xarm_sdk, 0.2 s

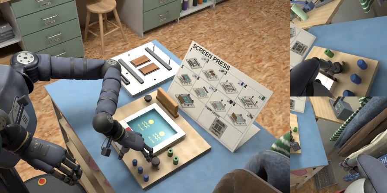R 362 -201 1199, 0 0 -100, 100 0 0, 96, tips 15 -12 123, 21 106 124, 4 106 125, -13 107 122, -28 104 102. L 526 36 926, 0 0 -100, -99 -13 0, 96, tips 15 9 124, 23 -103 125, 6 -103 125, -10 -40 66, -22 -39 60. Base. Camera 659 -585 1933, -10 68 -72, 99 15 0
right.set_servo_cartesian([361.6, -200.6, 1199.3, -180.0, 0.0, 90.0])
right.set_gripper_position(850)
right.move_thumb(14.9, -12.1, 123.1)
right.move_index(21.1, 105.7, 124.2)
right.move_middle(3.9, 106.3, 125.3)
right.move_ring(-12.5, 106.7, 121.6)
right.move_little(-28.1, 104.4, 102.2)
left.set_servo_cartesian([526.1, 35.5, 925.9, -179.8, 0.2, -82.7])
left.set_gripper_position(850)
left.move_thumb(14.7, 8.9, 124.0)
left.move_index(23.4, -102.6, 125.1)
left.move_middle(6.0, -102.8, 125.2)
left.move_ring(-10.2, -39.8, 66.1)
left.move_little(-21.7, -39.0, 59.8)
base.move(0.0, 0.0, 0.0)

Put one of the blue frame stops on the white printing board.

right.set_servo_cartesian([361.8, -200.9, 1199.2, -180.0, 0.0, 90.0])
right.move_thumb(14.9, -12.0, 123.1)
left.set_servo_cartesian([526.1, 36.4, 919.7, -179.8, 0.2, -82.6])
left.set_gripper_position(760)
left.move_thumb(14.8, -0.1, 124.0)
left.move_index(23.4, -93.6, 125.1)
left.move_middle(6.0, -94.8, 125.2)
left.move_ring(-10.3, -39.7, 66.1)
left.move_little(-21.2, -39.0, 59.3)
